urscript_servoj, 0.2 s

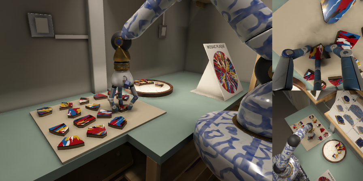R joints -3 35 23 102 -18 46 4, 495 169 26, 0 0 -100, 85 53 0, 45, tips 0 -29 147, 27 16 146, -27 16 146. Torso joints 522. Base. Camera 28 541 294, 68 -66 -32, -69 -72 1
servoj([-0.0606, 0.6167, 0.4030, 1.7880, -0.3144, 0.8021, 0.0618])
rq_move(174)
set_thumb([0.000, -0.029, 0.147])
set_index([0.027, 0.016, 0.146])
set_middle([-0.027, 0.016, 0.146])
set_torso([0.522])
set_base([0.000, 0.000, 0.0000])

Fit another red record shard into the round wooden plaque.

rq_move(205)
set_thumb([0.000, -0.023, 0.145])
set_index([0.020, 0.012, 0.144])
set_middle([-0.020, 0.012, 0.144])
set_base([0.000, 0.000, 0.0001])
